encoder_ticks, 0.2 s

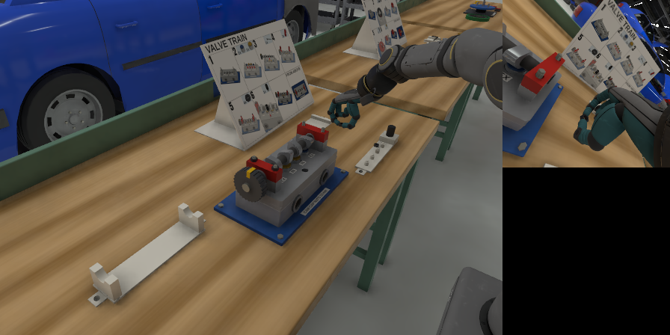R joints 22 32 -21 83 40 38 -48, 533 -292 957, 0 -1 -100, 97 -25 0, 3, tips 15 27 90, 16 48 92, 6 37 53. Torso joints 505. Base. Camera 228 527 1388, 48 -68 -56, -80 -59 3
2295,2411,1808,2988,2509,2482,1498,3,15,27,90,16,48,92,6,37,53,505,0,0,2048

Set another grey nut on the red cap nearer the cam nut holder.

2235,2404,1812,2927,2463,2538,1549,0,16,32,88,16,44,89,6,37,53,505,0,0,2048
